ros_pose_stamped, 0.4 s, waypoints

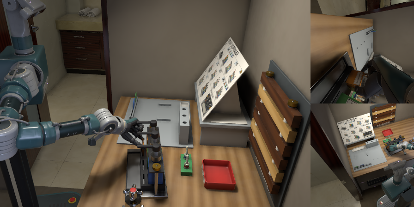R 495 -301 86, 70 -14 -70, 13 99 -7, 30, tips 15 15 124, 15 76 125, 6 44 66, -10 42 59, -22 40 54. Base. Camera 357 -1204 750, 18 86 -47, 98 -19 2
pose: {position: {x: 0.4948, y: -0.3008, z: 0.0865}, orientation: {x: 0.045, y: 0.922, z: -0.059, w: 0.381}}
gripper: {position: 0.0297}
thumb: {thumb_x: 0.0147, thumb_y: 0.0154, thumb_z: 0.1243}
index: {index_x: 0.0147, index_y: 0.0765, index_z: 0.1255}
middle: {middle_x: 0.0064, middle_y: 0.0438, middle_z: 0.0664}
ring: {ring_x: -0.0103, ring_y: 0.0417, ring_z: 0.0591}
little: {little_x: -0.0216, little_y: 0.0404, little_z: 0.0539}
base: {forward: 0.0000, left: 0.0000, turn_left: 0.000}

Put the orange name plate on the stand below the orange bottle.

pose: {position: {x: 0.4951, y: -0.2983, z: 0.0849}, orientation: {x: 0.048, y: 0.922, z: -0.049, w: 0.381}}
gripper: {position: 0.0153}
thumb: {thumb_x: 0.0143, thumb_y: 0.0213, thumb_z: 0.1232}
index: {index_x: 0.0155, index_y: 0.0710, index_z: 0.1246}
middle: {middle_x: 0.0064, middle_y: 0.0438, middle_z: 0.0671}
ring: {ring_x: -0.0100, ring_y: 0.0415, ring_z: 0.0592}
little: {little_x: -0.0212, little_y: 0.0404, little_z: 0.0539}
base: {forward: 0.0000, left: 0.0001, turn_left: 0.001}
